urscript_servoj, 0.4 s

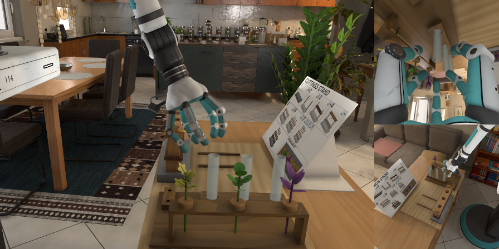R joints -14 31 127 -96 18 95, 566 43 202, 45 -21 -87, 89 24 40, 67, tips 0 -55 147, 52 -17 147, 17 23 147, -24 33 146, -27 -9 147. Torso joints 830. Base. Camera 527 -672 475, -1 95 -32, 100 1 2
servoj([-0.2378, 0.5367, 2.2176, -1.6733, 0.3212, 1.6560])
rq_move(147)
set_thumb([0.000, -0.055, 0.147])
set_index([0.052, -0.017, 0.147])
set_middle([0.017, 0.023, 0.147])
set_ring([-0.024, 0.033, 0.146])
set_little([-0.027, -0.009, 0.147])
set_torso([0.830])
set_base([0.000, 0.000, 0.0000])

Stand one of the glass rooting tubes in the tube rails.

servoj([-0.2332, 0.5671, 2.2016, -1.7296, 0.3201, 1.7105])
set_index([0.052, -0.017, 0.146])
set_middle([0.016, 0.023, 0.147])
set_base([0.000, 0.000, 0.0001])
